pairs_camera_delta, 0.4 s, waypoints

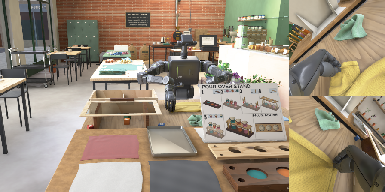R 205 102 1831, 1 97 22, 7 22 -97, 0, tips 14 42 124, 22 52 126, 2 49 126, -12 47 122, -27 49 109. L 495 106 1791, 0 97 23, -8 -23 97, 0, tips 14 -40 125, 21 -52 126, 3 -49 126, -12 -47 122, -27 -49 110. Base. Camera 1391, 0 -97 -26

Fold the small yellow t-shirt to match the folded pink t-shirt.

R: position x=-1 y=-17 z=+1 rotation rx=-1.5 ry=+0.1 rz=-0.5 thumb thumb_x=+7 thumb_y=+42 thumb_z=-26 index index_x=-3 index_y=-25 index_z=-13 middle middle_x=+4 middle_y=-14 middle_z=-9 ring ring_x=+0 ring_y=+1 ring_z=+0 little little_x=+0 little_y=+0 little_z=+0 | L: position x=-1 y=-34 z=+5 rotation rx=-1.1 ry=+0.1 rz=-0.1 thumb thumb_x=+7 thumb_y=-44 thumb_z=-27 index index_x=-3 index_y=+25 index_z=-13 middle middle_x=+2 middle_y=+13 middle_z=-7 ring ring_x=+0 ring_y=+0 ring_z=+0 little little_x=+0 little_y=+0 little_z=+0 | base forward=+0 left=+0 turn_left=+0.0
